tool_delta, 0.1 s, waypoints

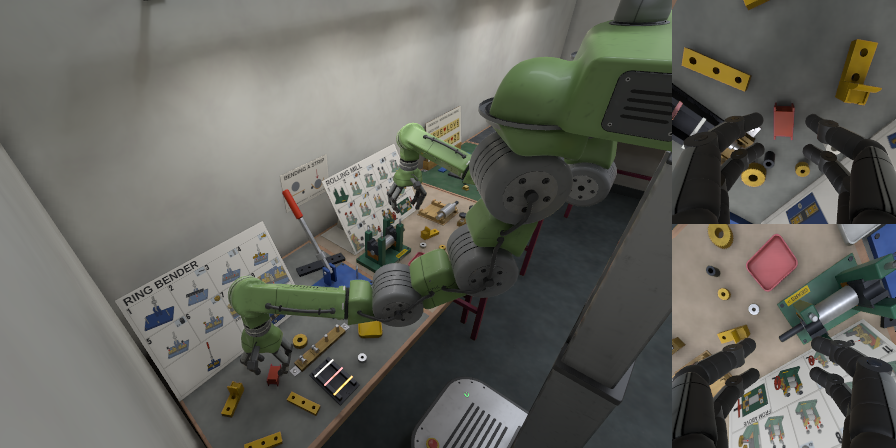R 202 659 1021, -1 100 0, -97 -1 -22, 56, tips 19 -36 146, 18 36 146, -18 36 147, -18 -36 147. L -221 775 495, 0 100 0, -100 0 8, 43, tips 18 29 147, 18 -29 147, -18 -29 147, -18 29 146. Base. Camera 841, -4 58 82, 100 7 0

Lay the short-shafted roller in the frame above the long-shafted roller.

R465430519501500533501t500500500i500500500m500500500r500500500 L499500500500500500501t500500500i500500500m500500500r500500500 B499500500
